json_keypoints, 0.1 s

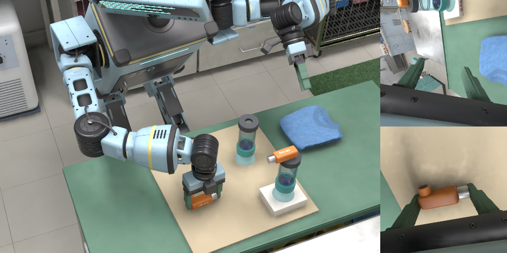R 615 -89 24, 0 0 -100, 2 100 0, 83. L 538 281 249, 76 -10 -65, -56 40 -72, 68. Base. Camera 1535 -617 1446, -61 32 -73, 46 89 1
{"right": {"points": [614.5, -88.4, 144.0, 614.0, -140.2, 24.1, 615.7, -36.9, 23.9]}, "left": {"points": [447.4, 292.9, 326.5, 513.3, 299.1, 217.1, 563.2, 263.5, 280.8]}, "base": [0.0, 0.0, 0.000]}

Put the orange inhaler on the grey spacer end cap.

{"right": {"points": [610.8, -89.8, 166.0, 606.6, -136.3, 44.7, 616.1, -37.0, 47.3]}, "left": {"points": [447.3, 292.8, 326.3, 513.3, 299.0, 216.9, 563.1, 263.4, 280.7]}, "base": [0.0, -0.1, 0.000]}
